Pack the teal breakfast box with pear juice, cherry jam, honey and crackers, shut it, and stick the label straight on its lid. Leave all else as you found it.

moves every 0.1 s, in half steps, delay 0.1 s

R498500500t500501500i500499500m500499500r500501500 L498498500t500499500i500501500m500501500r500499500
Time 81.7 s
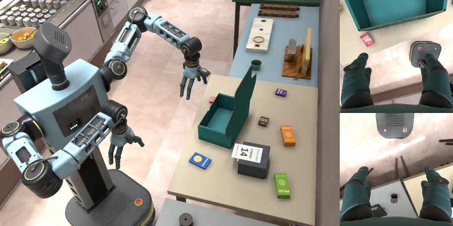C544 R435739446500600500565500576112t519434631i519566631m481566631r481434631e384695390 L505742538500600500435500424112t519566631i519434631m481434631r481566631e448677589

R502500490499504479500t500512500i500488500m500488500r500512500 L493498496500492500500t500488500i500512500m500512500r500488500
R508502475495508447500 L486500488500482500500
R515502458498514419500t500511500i500489500m500489500r500511500 L478500482500470500500t500489500i500511500m500511500r500489500
R522502448505520406500t500510499i500490499m500490499r500510499 L472500474500462500500t500489500i500511500m500511500r500489500
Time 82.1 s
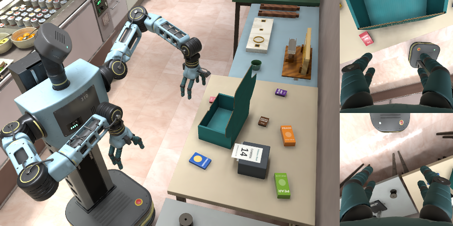C544 R437739444516599498566491574094t519445631i519556632m481556632r481444632e381695388 L504742537500600500439500421095t519555631i519444631m481444631r481556631e448677589

R526502440520522404500t500502500i500496500m500496500r500504500 L470502474500456500500t500489500i500511500m500511500r500489500
R529504435532524407500t500513501i500480501m500480501r500520501 L472504472500456500500t500489500i500511500m500511500r500489500
R529506427542520408500t500501500i500499500m500499500r500501500 L473504475500456500500t500500499i500505500m500505500r500495500
R523508419548516409500t500512500i500483500m500483500r500517500 L472502474500456500500t500492500i500512500m500512500r500488500
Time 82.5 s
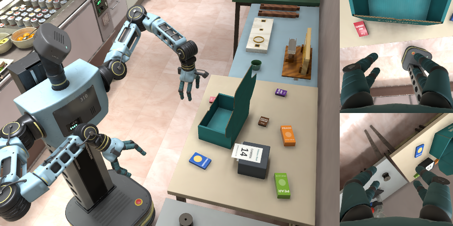C544 R444740433569572504557442559070t519456632i519542632m481542632r481458632e353707376 L499742532500600500463500407071t519543631i519456631m481456631r481544631e448675588

R504512404548500415500t500499499i500500499m500500499r500500499 L470502474500454500500t500496500i500504500m500504500r500496500
R478516391542480426500t500498499i500503499m500503499r500497499 L470502472500454500500i500503500m500504500r500497500
R460516399531470444500e357466525 L475502477500462500500t500489499i500516498m500516498r500484498
R457508417522474462500 L482502483500470500500t500500499i500500499m500500499r500500499
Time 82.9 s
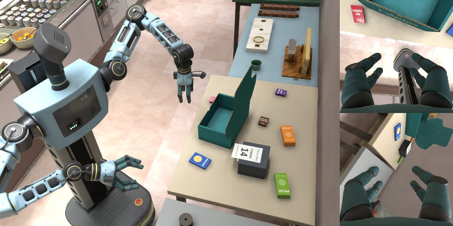C544 R445741420590538520526414543070t519456631i519542632m481542632r481458632e329715377 L495743529500600500485500401062t519539631i519461632m481461632r481539632e448673587

R462500439517482475500 L486500488500480500500t500502500i500498500
R466496448514488485500 L490502491500484500500r500507500
R464498454511488490500r500499500 L490500491500486500500i500496500m500496500
R461502459510486494500 L490500491500486500500
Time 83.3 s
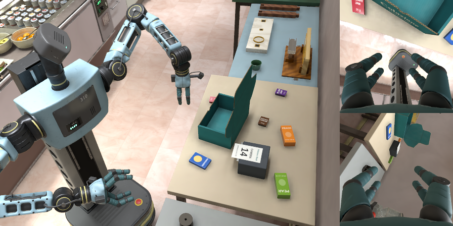C544 R439741409592521534508407536074t519454631i519545631m481545631r481455631e318704379 L493743526500600500498500400060t519539631i519462631m481462631r481538631e448672586

R453502459495476497500 L486500488500480500500
R439502456473464501500 L483502485500474500500
R426502450449454506500 L478502482500466500500
R414504449432450518500 L475502477500462500500
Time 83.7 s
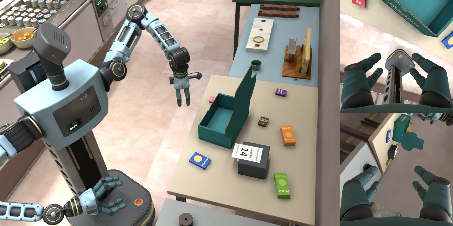C544 R431740403587520546499409542074t519454631i519545631m481545631r481455631e314699381 L491744524500600500510500401062t519539631i519461631m481462631r481538631e449672586

R410506448420452529500e455522522 L473502475498458500500
R410504448413458540500e467520516 L473502475498456500500
R414502449411468548500e474514514 L473502475500454500500
R415500452409478551500 L473502475500456500500
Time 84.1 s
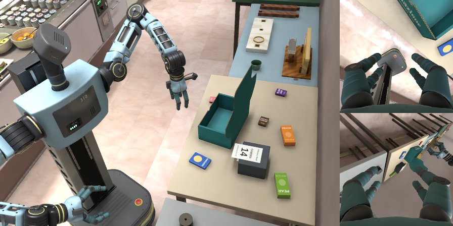C544 R414742394564559549495439579075t519454631i519545631m481545631r481455631e305703386 L486744519500600500537500407062t519539631i519461631m481462631r481538631e450670584

R418498456407486550500 L473504475500456500500
R421496461405492550500 L472504474500456500500
R430496466412498544500 L475502477498460500500
R452494477439500530500 L481502485500472500500
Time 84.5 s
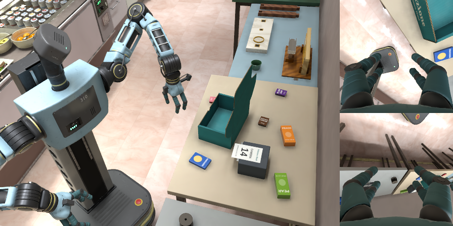C544 R400743387540591513500486599075t519454631i519545631m481545631r481455631e302704387 L482745515500600501559500419062t519539631i519461631m481462631r481538631e451668581

hold
R493496496
hold
hold
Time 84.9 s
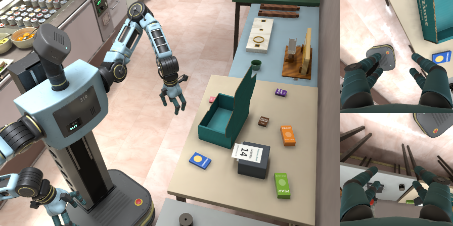C544 R397743385534594500501500600075t519454631i519545631m481545631r481455631e303703387 L481745514500600501564500423062t519539631i519461631m481462631r481538631e452668580

hold
hold
hold
R497498503 L497498503
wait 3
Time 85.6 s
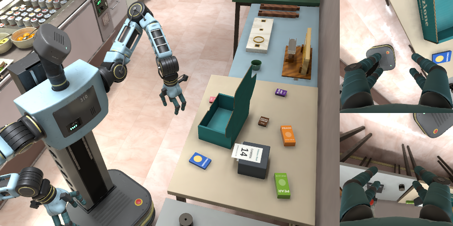C544 R397742385534594500501500600075t519454631i519545631m481545631r481455631e303703387 L481745514500600501564500423062t519539631i519461631m481462631r481538631e451668581

hold
hold
B502502501
B506508503
B511516505
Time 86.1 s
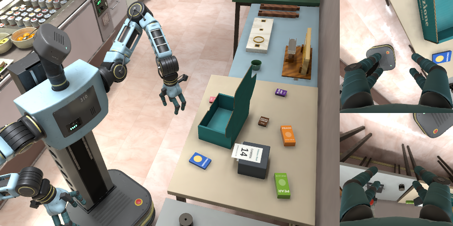C544 R397742385534594500500500600075t519454631i519545631m481545631r481455631e305703387 L481745514500600501564500423062t519539631i519461631m481462631r481538631e453667581

B516525507
B522532510
B526538513
B530544514
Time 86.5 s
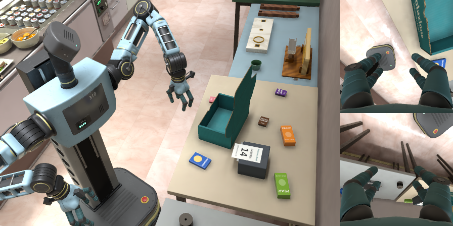C544 R410742389534594501499500600075t519454631i519545631m481545631r481455631e317703389 L491745519500600501565500424062t519539631i519461631m481462631r481538631e461668586

B533549515
B536553517
B537555519
B539558519
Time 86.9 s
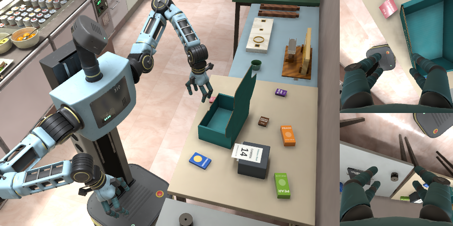C544 R439742397534594502494500600075t519454631i519545631m481545631r481455631e345703393 L514745531500600501569500427062t519539631i519461631m481462631r481538631e480667596

B540559519
B540559518
B538557518
B537555518
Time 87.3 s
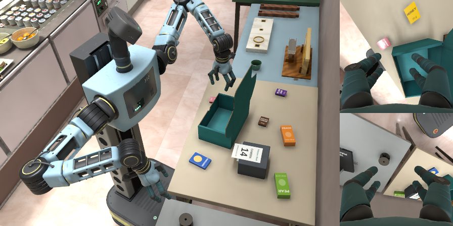C544 R474742410534594504488500599075t519454631i519545631m481545631r481455631e380703400 L541745548500600501573501431062t519539631i519461631m481462631r481538631e504668611

B535551517
B532547515
B528541513
B524535512
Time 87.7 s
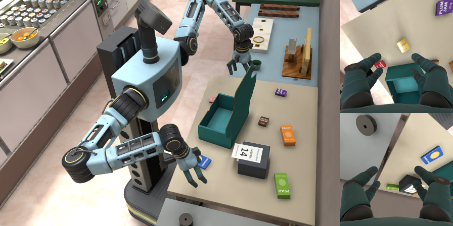C544 R504742423533594506483500599075t519454631i519545631m481545631r481455631e410703409 L564745564500600501576500435062t519539631i519461631m481462631r481538631e523667625

B519529510
B515522507
B510514504
hold
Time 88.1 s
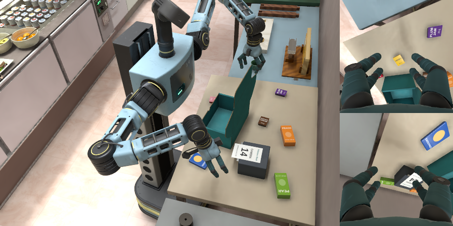C544 R522742432533594506480500598075t519454631i519545631m481545631r481455631e430704415 L578745575500600500578500437062t519539631i519461631m481462631r481538631e536667634

hold
hold
hold
hold
